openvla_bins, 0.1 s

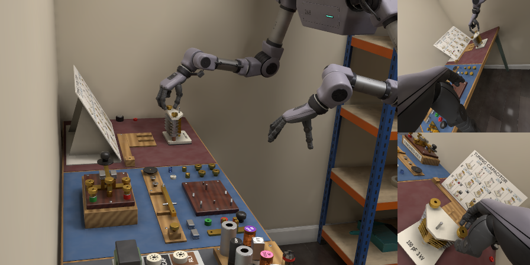R -118 -108 2008, -9 94 33, -87 8 -48, 32, tips 15 23 124, 23 71 125, 5 71 126, -11 40 66, -27 37 59. L 288 26 1524, -10 93 36, 91 23 -35, 96, tips 15 12 123, 26 -105 124, 5 -106 125, -16 -106 122, -40 -102 103. Base. Camera 721, 5 -94 -34

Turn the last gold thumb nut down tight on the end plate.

128 128 128 129 98 117 87 128 128 128 128 128 128 128 128 128 128 128 128 128 128 128 128 128 128 128 128 128 255 128 128 128 128 128 128 128 128 128 128 128 128 128 128 128 128 128 128
